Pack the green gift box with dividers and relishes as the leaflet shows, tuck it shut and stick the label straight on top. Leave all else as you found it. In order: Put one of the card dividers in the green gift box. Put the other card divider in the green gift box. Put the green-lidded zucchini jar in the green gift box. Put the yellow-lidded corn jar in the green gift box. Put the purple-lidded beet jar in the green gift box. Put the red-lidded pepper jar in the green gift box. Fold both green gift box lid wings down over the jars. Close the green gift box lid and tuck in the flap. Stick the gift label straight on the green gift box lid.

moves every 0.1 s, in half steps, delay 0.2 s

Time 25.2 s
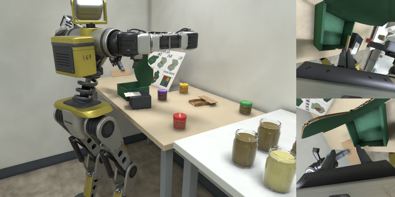C519 R477556589475575561519565427062e548519514 L457572595547570447535430438001e371499614

R565424488486528504500e506448465 L426460459498502502500
R567434488484528504500e504462469 L426458459
R567450488485528506500e503474473 L443468467
R569464487487528506500 L474486483
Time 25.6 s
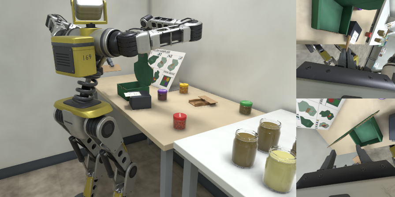C519 R491539586484581557500557418062e551508506 L441563586547570447535430438001e352497605

R573482487486528504500
R577498486484528504500 L500500500
R575512485485528506500
R575528485487528506500
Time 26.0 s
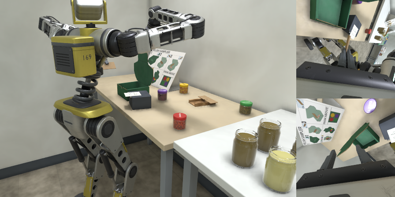C519 R506533583492586550480548414062e552504499 L436560583546570446535430439001e343500599

R579544484486528504500
R582556482484528504500
R580564482484528504500
R580566482486528504500e505522479
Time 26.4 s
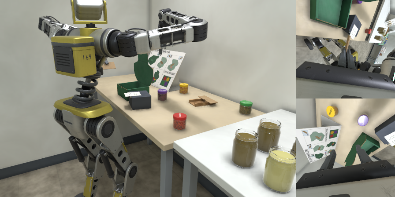C519 R523540579498591542461537416062e553507494 L436560583546570446535430439001e342500599

R580566482486528504500e504516481
R580568482486528504500
R580566482487528506500
R580566482487528506500
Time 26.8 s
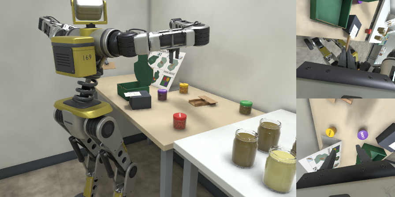C519 R541554575502595531442527423062e555512489 L436560583546570446535430439001e342501599

R580566482486528504500
R578566482486528504500
R576566482486528504503
R578566482486528504500e499518520
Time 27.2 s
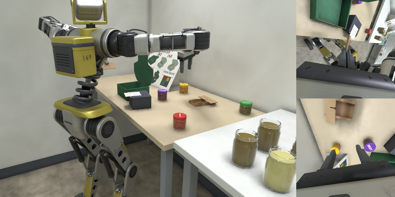C519 R558569571503598521426516435062e555517488 L436560583546570446535430439001e342501599

R578566482486526504500e498514529
R578566482486526504500
R576566482486528504500
R578564482486528504500
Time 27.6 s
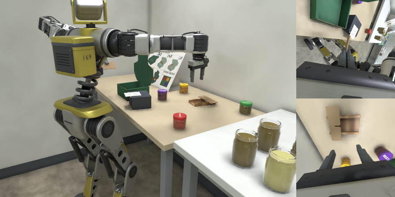C519 R575584567503600509414507450065e555521492 L436560583546570446535430439001e342500599

R561550486488522503500
R528524495
hold
hold
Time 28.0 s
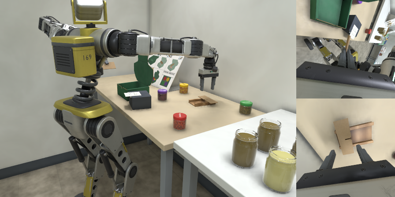C519 R590596564500600500406500466065e552527503 L436560583546570446536430439001e342501599

hold
hold
L498500502
L496500502500498500500
L497500504500496500500e493498495
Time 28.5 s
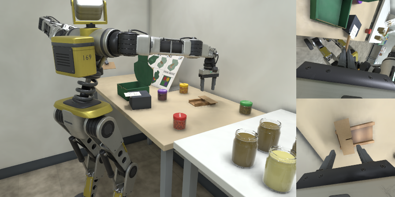C519 R590596564500600500406500466065e552528504 L436560583546570446535430439001e342501599

L495500507500496500500e493496493
L491498511500496500500e491500491
L489498511500494500500e486504488
L489498511500494500500e484504488
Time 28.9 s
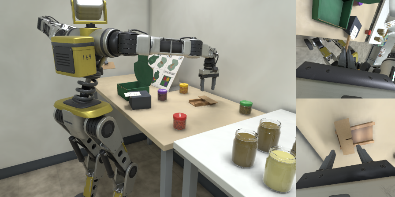C519 R590596564500600500406500466065e552528504 L434560584548570447537429439001e341500598

L489498511500492500500e486506488
L488498514500492500500e484504486
L488498514500492500500e482504484
L488498514500492500500e482506484
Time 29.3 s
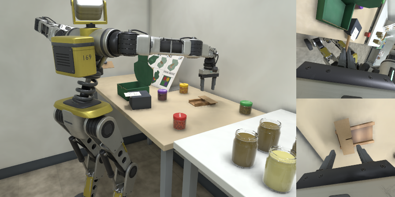C519 R590596564500600500406500466065e552528504 L432559587551570450540429442001e338502595

L488498514500490500500e484510484
L489498511500490500500e482516484
L491498507500492500500e482524486
L493498505502494502500e480534488
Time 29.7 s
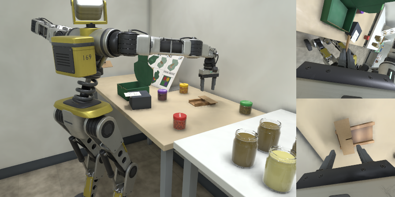C519 R590596564500600500406500466065e552528504 L429559590554570453544429445001e334503592

L495500505500494502500e487538494
L496502502500496500500e491532495
Le496532499
L502500498e496530500
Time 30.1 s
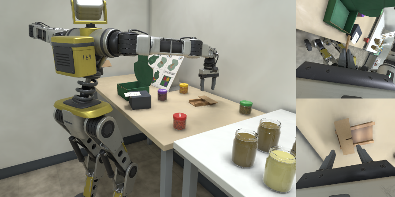C519 R590596564500600500406500466065e552528504 L428559591556570456547430447001e331510589

L504500498e496526502
L505500495e501524506
L507500493e503520508
L509502491500502500500
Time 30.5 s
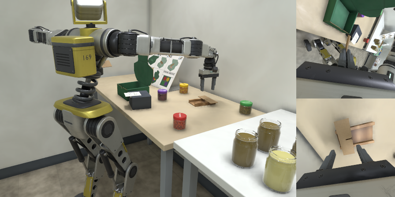C519 R590596564500600500406500466065e552528504 L428559591556570457547430447001e330516589

L509502493500504500500
L511500493500506500500e508518513
L511500491500506500500e510516515
L511502489500506500500e510514515
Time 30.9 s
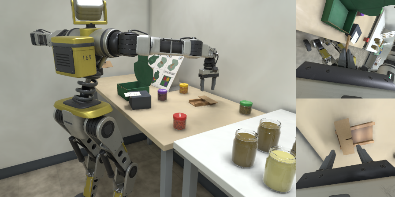C519 R590596564501600500406500466065e552528504 L430559589555570456546430446001e331521591

L511502489500506500500e510510515
Re502500500 L511500489500508500500e512496515
Re502500500 L511500491500508500500e512492515
L511500491500508498500e512496517
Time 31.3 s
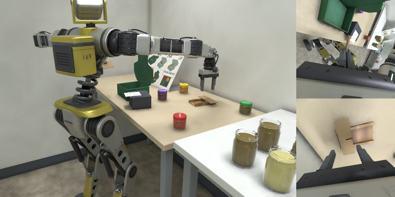C519 R590596564501600500406500466065e552527504 L433559587553570453543430444001e333524594

L509502491500508500500e512498515
L505502491500506500500e509494511
Re500498498 L505502493500506500500e509492509
L505502493500506500500e509494511
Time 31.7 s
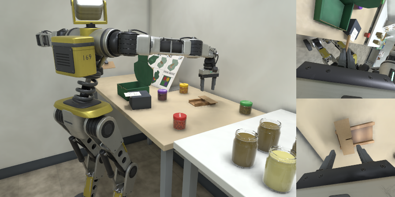C519 R590595564501600500406500466065e552527504 L435560585550570450540430441001e336523597

L503500496500506500500e507496509
Re500500498 L501500496500506500500e505492505
Le505494505
L502502498500502500500
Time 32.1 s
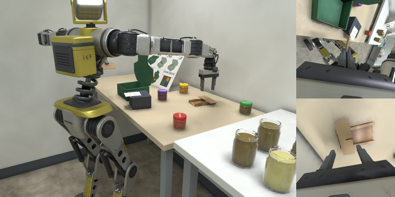C519 R590596564501600500406500466065e552527504 L436560584548570447537430439001e338521599

L502502498500502500500
R500500500 L500500500500502500500
L500500500
hold
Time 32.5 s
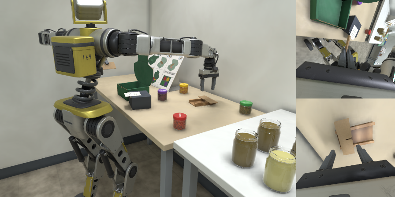C519 R590596564500600500406500466065e552527504 L436560583547570447536430439001e339521599

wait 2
Re500500498 L512508500508514497500e520492518
L524516501516528496500
L531518502520532496500
L530518500518532496500
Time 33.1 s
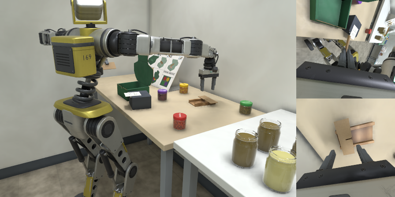C519 R590595564501600500406501466065e552527504 L437561583545571446532430436001e341520601

L531518502517532494500
L531518502519532494500
L531518502520532496500
L529518502520532496500
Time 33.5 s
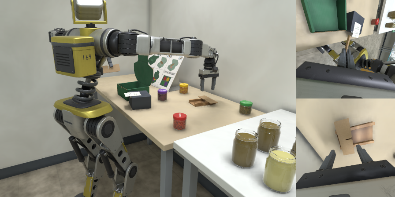C519 R590596564501600500406500466065e552527504 L443565583535577446512439421001e352520609

L529518502517532494500e551492520
L531518504517532494500
L531516504520532496500
L531516502520534496500
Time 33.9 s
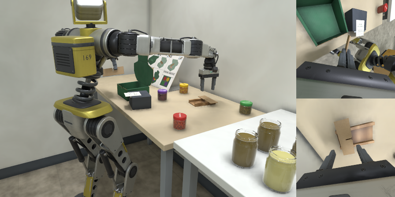C519 R590596564501600500406500466065e552528504 L450569584525583450489451413001e364519615

L531518504519532494500
L531518504517532494500
L531518504518532496500
L533516504520532496500
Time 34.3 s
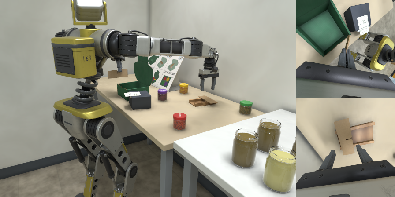C519 R590596564501600500406500466065e552528503 L457573585517589457466465413001e376519618

L531516504519532494500
L531518504519532494500
L531518504518532496500
L533518506518532496500
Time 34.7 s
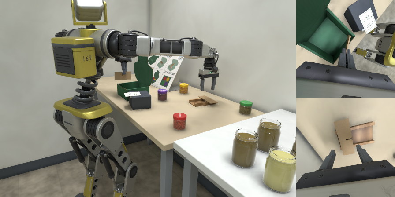C519 R590596564501600500406500466065e552528504 L463576586511594466444478420001e387519619

L533518506519532494500e546492496
L533516506519532494500
L533516506519532494500
L531516504518530496500
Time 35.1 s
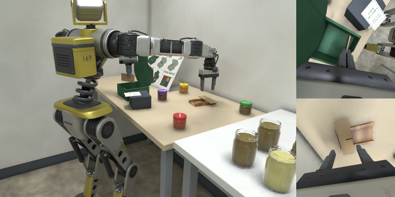C519 R590596564501600500406500466065e552528504 L471580587507597477425490434001e398518619

L519508504510520497500
L506502501
hold
hold
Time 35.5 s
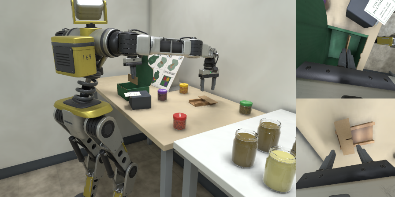C519 R590596564500600500406500466065e552527504 L477583588507599487413500451001e405518617

R499504494 L500542500
R497514490500500502500 L500582500502498500500
R499548492 L500590500
R500574496 L500574502e508530497
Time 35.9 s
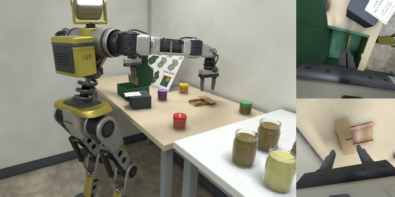C519 R590596564501600500406500466065e552527503 L477586588507599487413500451001e405520617

R498572500 L500556502
R500550500 L500538502
R500524500 L500520500
R500510500
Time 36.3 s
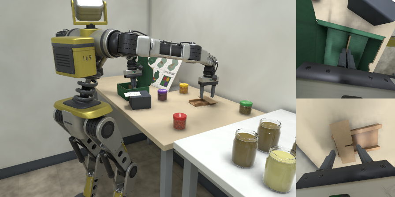C519 R589609562499600500406499466065e551534505 L477603588507599488413500450001e407528617

L500502500500500502500
hold
hold
R500498500500500500476
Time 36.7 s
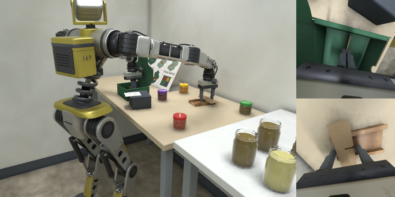C519 R589612563500600500406500466065e550536506 L477605588507599488413500451001e408529616

hold
hold
hold
L500502498500500500513
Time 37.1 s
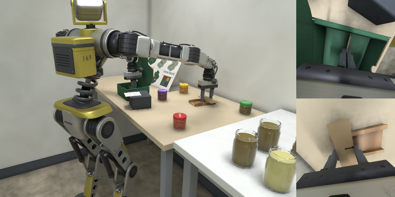C519 R589612563500600500406500466049e550536506 L477605588507599488413500451001e408529616

hold
L500502500
hold
hold
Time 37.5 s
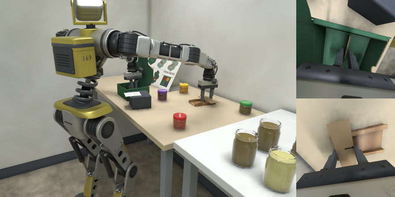C519 R589612563500600500406500466049e550536506 L477606588507599488413500451014e408529616

hold
hold
hold
R500464500e507474491 L500484500
R496428499502500500500 L500464500
